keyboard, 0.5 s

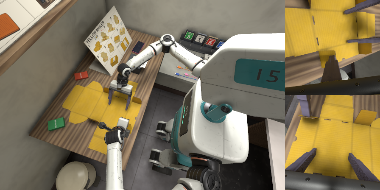R -84 855 368, -15 88 -45, -95 0 31, 108. L -25 818 223, 15 88 45, 27 -47 84, 0. Base. Camera 874, 8 88 47, 100 -9 0

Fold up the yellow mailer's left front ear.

L> d4 f28 w8 i1
